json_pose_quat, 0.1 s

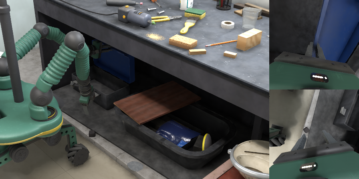R 401 -93 250, 28 27 -92, 77 52 38, 69. L 837 240 381, 98 0 -19, -19 0 -98, 14. Base. Camera -702 -1706 1508, 58 64 -51, 74 -67 0
{"right": {"position": [0.401, -0.093, 0.250], "rotation": [0.061, 0.454, 0.868, 0.189], "gripper": 0.069}, "left": {"position": [0.837, 0.240, 0.381], "rotation": [0.452, -0.546, 0.544, -0.449], "gripper": 0.014}, "base": [0.000, 0.000, 0.000]}

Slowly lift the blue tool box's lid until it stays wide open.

{"left": {"position": [0.852, 0.238, 0.379], "rotation": [0.444, -0.553, 0.549, -0.442], "gripper": 0.012}}
